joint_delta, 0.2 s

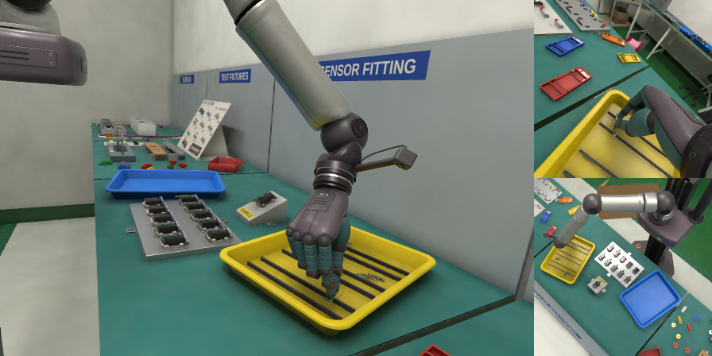R joints 43 85 13 53 123 -63 -26, 458 -443 843, 12 -15 -98, -89 -44 -4, 0, tips 15 40 125, 17 53 125, 7 44 66, -10 42 58, -22 41 53. Torso joints 863. Base. Camera 161 -777 1096, 46 86 -23, 89 -46 7

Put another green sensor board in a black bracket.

R497477493523510502500500t501507498i501494498m500500500r500500500l500500500 B500500500
